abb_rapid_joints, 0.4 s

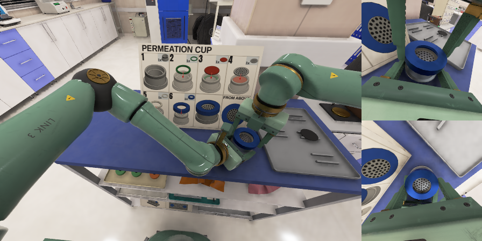R joints 106 49 -93 119 -121 108 -107, 433 -198 961, -1 0 -100, -60 -80 1, 80. L joints 102 -2 -122 109 158 59 98, 431 -194 915, 50 -78 -37, -84 -54 1, 78. Torso joints 273. Base. Camera 172 5 1307, 67 5 -74, 7 -100 0
T_ROB_R: MoveAbsJ [105.9,48.9,-93.4,119.2,-120.6,108.5,-107.5], vmax, fine, tool0;
T_ROB_R: g_MoveTo 80.5;
T_ROB_L: MoveAbsJ [101.8,-2.2,-122.2,108.6,158.1,58.8,97.6], vmax, fine, tool0;
T_ROB_L: g_MoveTo 78.4;
Set_torso [273.4];
Set_base [0.0,0.0,0.0];

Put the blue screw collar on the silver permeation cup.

T_ROB_R: MoveAbsJ [105.2,49.1,-92.7,119.1,-121.0,108.8,-102.4], vmax, fine, tool0;
T_ROB_R: g_MoveTo 70.5;
T_ROB_L: MoveAbsJ [101.9,-2.2,-122.2,108.6,158.2,58.8,97.6], vmax, fine, tool0;
T_ROB_L: g_MoveTo 69.0;
